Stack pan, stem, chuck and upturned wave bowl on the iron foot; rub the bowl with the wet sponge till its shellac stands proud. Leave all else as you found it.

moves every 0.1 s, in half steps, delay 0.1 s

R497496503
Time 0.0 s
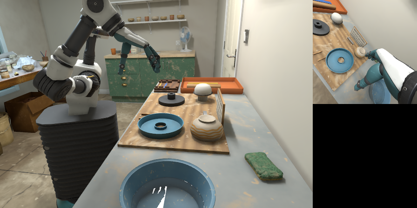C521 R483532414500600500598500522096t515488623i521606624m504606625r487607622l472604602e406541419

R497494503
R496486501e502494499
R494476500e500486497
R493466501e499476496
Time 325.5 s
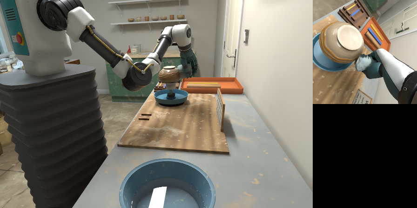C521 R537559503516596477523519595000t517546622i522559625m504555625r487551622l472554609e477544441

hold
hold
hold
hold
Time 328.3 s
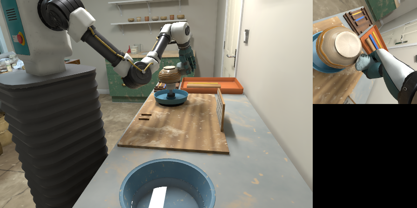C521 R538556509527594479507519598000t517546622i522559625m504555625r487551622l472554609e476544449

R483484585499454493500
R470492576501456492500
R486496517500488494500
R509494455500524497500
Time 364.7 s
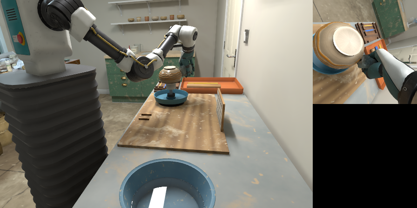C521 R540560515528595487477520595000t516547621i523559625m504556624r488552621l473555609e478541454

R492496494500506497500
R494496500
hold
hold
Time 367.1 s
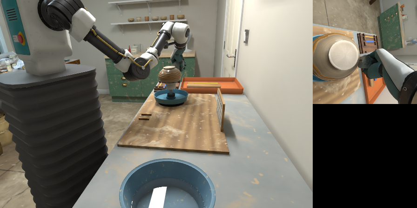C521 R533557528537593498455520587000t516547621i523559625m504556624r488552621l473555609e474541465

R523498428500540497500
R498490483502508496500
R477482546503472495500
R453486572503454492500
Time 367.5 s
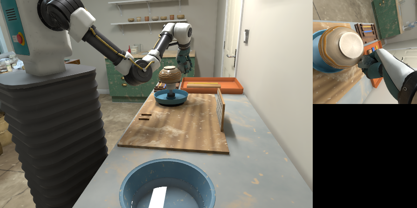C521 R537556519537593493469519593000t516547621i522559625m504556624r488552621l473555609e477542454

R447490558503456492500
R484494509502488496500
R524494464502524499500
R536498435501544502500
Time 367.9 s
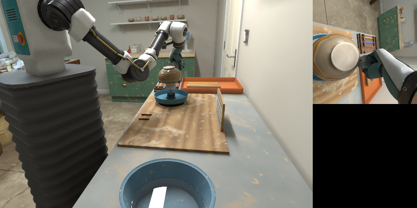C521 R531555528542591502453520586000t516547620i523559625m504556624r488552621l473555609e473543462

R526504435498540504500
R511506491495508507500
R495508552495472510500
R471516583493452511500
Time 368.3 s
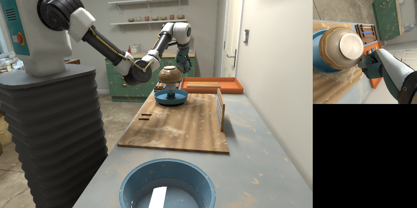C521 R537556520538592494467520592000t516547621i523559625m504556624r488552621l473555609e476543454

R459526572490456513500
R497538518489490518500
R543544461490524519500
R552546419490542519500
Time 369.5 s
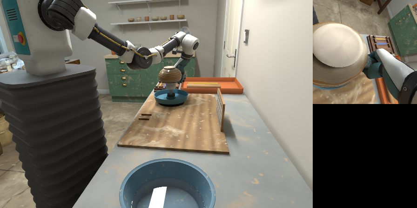C521 R532574529513598484444521580000t516547620i523559625m504556624r488552621l473555609e477531477

R530498421502540499500
R504496483502508499500
R482492555502472499500
R455484589502454496500
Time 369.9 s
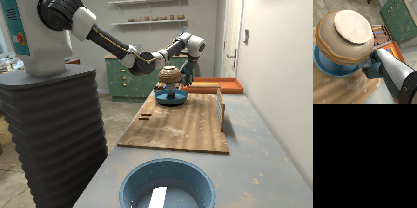C521 R538574520511598483457520588000t516547621i523559625m504556624r488552621l473555609e480535465

R443478572502458493500
R485478516505490490500
R539482456508526491500
R555482416509544489500
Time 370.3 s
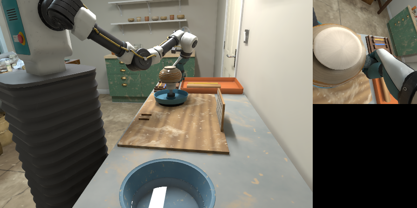C521 R535571529519597487447521582000t516547620i523559625m504556624r488552621l473555609e478534472

R538476418508540488500
R502464487508506488500
R474454559507472486500
R447454585507456486500
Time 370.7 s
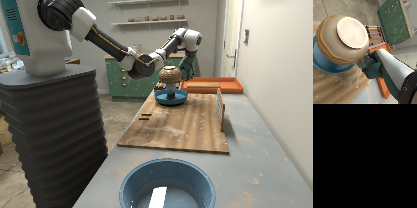C521 R539566521525596491458520588000t516547621i523559625m504556624r488552621l473555609e479538461

R434462567508458488500
R451478532506474492500
R474490506503486497500
R493496495
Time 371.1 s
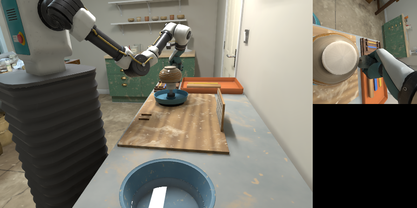C521 R529560534533594502439520577000t516547620i523559625m504556624r488552621l473555609e474538471

R499498498
R497498503
hold
hold
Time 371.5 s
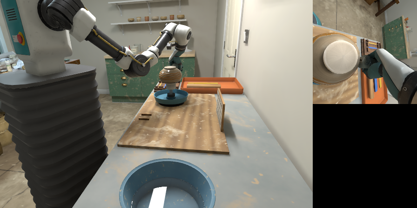C521 R529560534533594502438520576000t516547620i523559625m504556624r488552621l473555609e474538471

hold
hold
R524486461503532495500
R550476426505564490500
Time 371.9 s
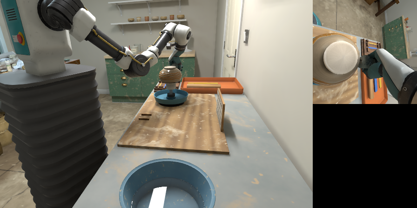C521 R531559531534594500445520581000t516547620i523559625m504556624r488552621l473555609e475539468

R540476408505570490500
R515482419505554490500
R492484481503512492500
R480484544502472493500
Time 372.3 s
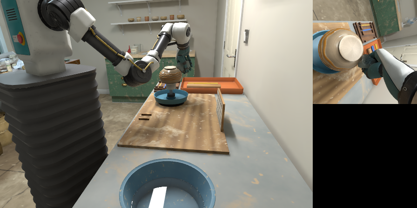C521 R537556516538592490479519596000t516547620i522559625m504556624r488552621l473555609e476543453

R462492572502452496500
R457500561500454497500
R488502513498486501500
R527498467498522504500
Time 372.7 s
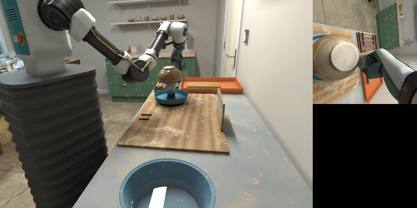C521 R530555529541591502453519586000t516547620i523559625m504556624r488552621l473555609e473543462

R538502433498542504500
R528506434498540504500
R507506489498506504500
R489500552498470504500
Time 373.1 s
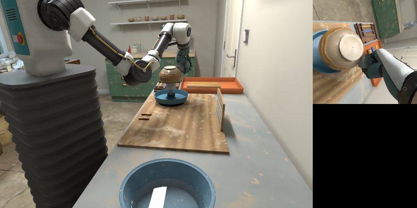C521 R537556517537593491475520595000t516547620i522559625m504556624r488552621l473555609e476543453

R461498578498452501500
R448496563500456497500
R481492511503488495500
R520486459505524493500
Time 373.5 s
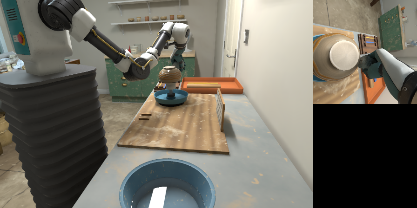C521 R530557530538593501449520584000t516547620i523559625m504556624r488552621l473555609e474541465

R531488429505542493500
R518490432503540495500
R498490486502508496500
R482490544500472497500
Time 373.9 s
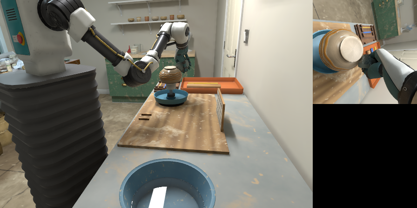C521 R536555517541591494472519594000t516547620i522559625m504556624r488552621l473555609e476543453

R462498569498452501500
R456506559497456503500
R493510514497490505500
R538510470495524510500
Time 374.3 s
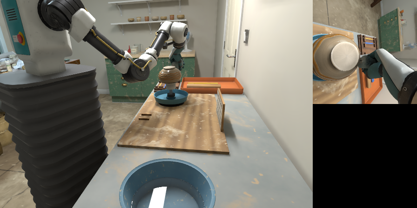C521 R530556529539592503448520583000t516547620i523559625m504556624r488552621l473555609e474542464

R553518433493542514500
R544530428492540515500
R520538486492510515500
R496538554490476516500
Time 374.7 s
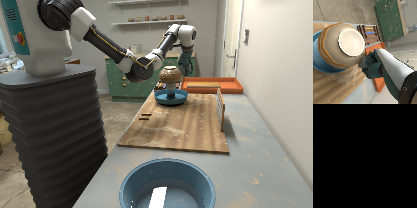C521 R540563518528595490466520592000t516547620i523559625m504556624r488552621l473555609e479539458

R462536585489456518500
R436534576489452518500
R467530523490480513500
R521524463493518511500
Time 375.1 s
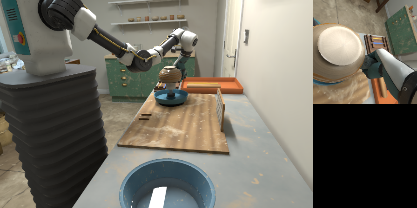C521 R531570532520597489440521578000t516547620i523559625m504556624r488552621l473555609e477534474

R544516420497542508500
R530512412498544507500
R505506469497514503500
R484500543498478501500
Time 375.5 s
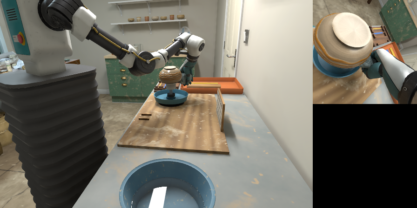C521 R539575517510598482461521590000t516547621i523559625m504556624r488553621l473555609e480535465

R458492583500456500500
R439488576500452497500
R471490525500480497500
R525494468502520499500
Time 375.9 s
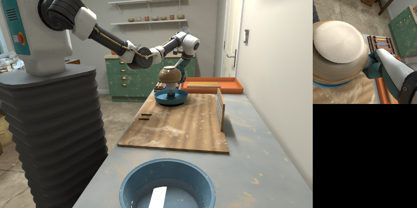C521 R530574532515598485437521575000t516547620i523559625m504556624r488553621l473555609e477531477

R551494425503542497500
R541490415503544495500
R512484471505516490500
R486478549507478489500
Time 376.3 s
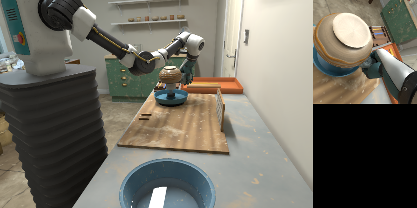C521 R539573518513598483460521589000t516547620i523559625m504556624r488552621l473555609e480535465

R456470587507456489500
R437464583507452489500
R472464526508482488500
R527462467510520487500
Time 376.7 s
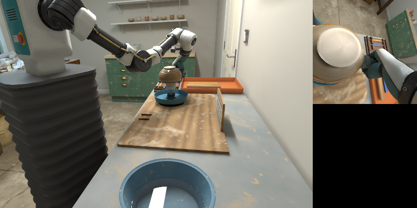C521 R531567534524597494438521576000t516547620i523559625m504556624r488553621l473555609e476534475

R548466424510540487500
R535468418508542488500
R513478441506528492500
R499488472502516496500
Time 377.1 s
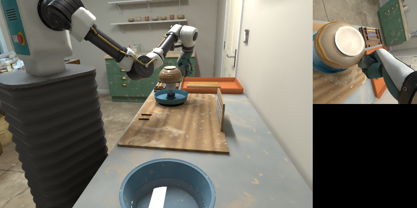C521 R539561520531595492462520590000t516547620i523559625m504556624r488552621l473555609e478539461

R493496492
hold
hold
hold
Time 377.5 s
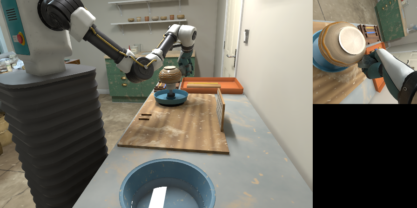C521 R539561518532594491466520592000t516547620i523559625m504556624r488552621l473555609e479540456

R487482522503494495500
R471468549505488490500
R454470557505482490500
R450482543503482492500
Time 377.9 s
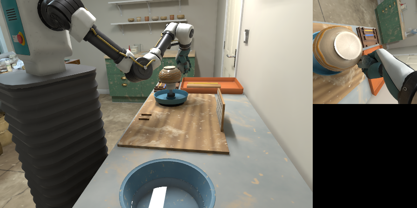C521 R536557524536593495461520590000t516547620i523559625m504556624r488552621l473555609e477540460

R480488498503504492500
R516488457503526495500
R526492433502538496500
R516498436502536499500
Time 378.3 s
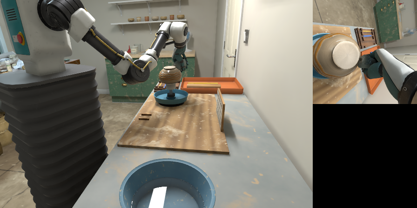C521 R535555520540591493472520594000t516547620i523559625m504556624r488552621l473555609e475544455

R502498490500504500500
R491496548498470501500
R470500576498452504500
R459508566497454505500
